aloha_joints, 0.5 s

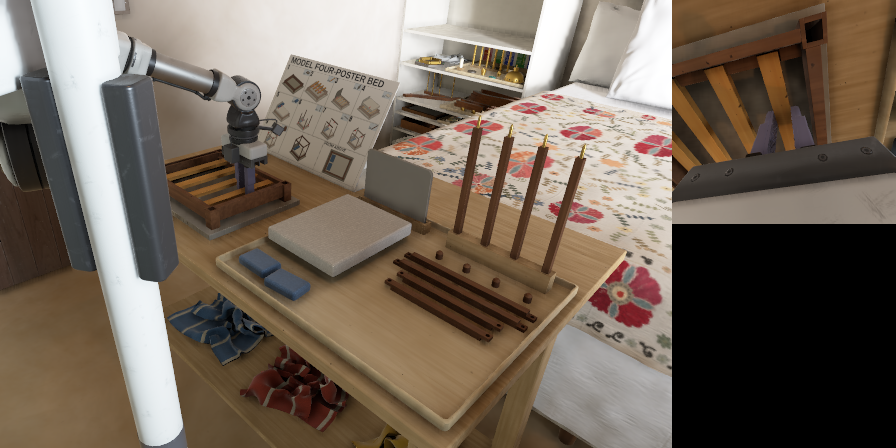R joints -40 99 113 90 80 67 -13, 794 -7 54, 1 1 -100, -54 -84 -1, 21. Torso joints 666. Base. Camera -222 -400 571, 86 15 -49, 19 -98 5
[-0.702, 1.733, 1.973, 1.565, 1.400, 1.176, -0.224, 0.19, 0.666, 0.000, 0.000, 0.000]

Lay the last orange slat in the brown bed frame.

[-0.696, 1.730, 1.974, 1.560, 1.399, 1.177, -0.224, 0.33, 0.666, 0.000, 0.000, 0.000]
